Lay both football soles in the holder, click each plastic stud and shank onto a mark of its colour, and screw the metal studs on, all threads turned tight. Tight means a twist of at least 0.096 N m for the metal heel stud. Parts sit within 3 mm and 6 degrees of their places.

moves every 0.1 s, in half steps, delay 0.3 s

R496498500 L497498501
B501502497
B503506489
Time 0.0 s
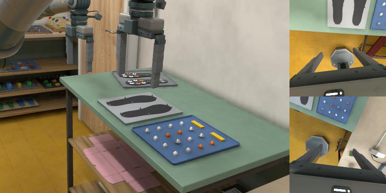C521 R498574468500600500570500428128e466492390 L438600577500600500569500428128e374550630

B506513478
B510520466
B513526455
B516531446
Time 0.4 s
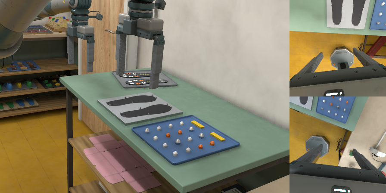C521 R497574466500600500568501427128e465492390 L439600576500600500568500427128e375550630

B518535438
R498498499 B521539430
B523541424
B524544421
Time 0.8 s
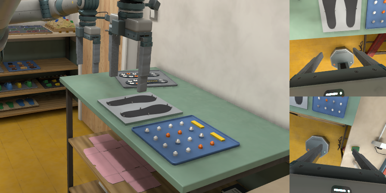C521 R490574459500600500558500418128e449492387 L448600576500600500557500418128e390550637

B525545419
B525546418
B525545419
B523543422
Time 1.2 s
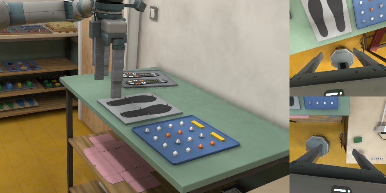C521 R477574447500600500538501408128e423492386 L462600571500600500538500407128e417550643

B522540426
B520537432
B518534440
B515529449
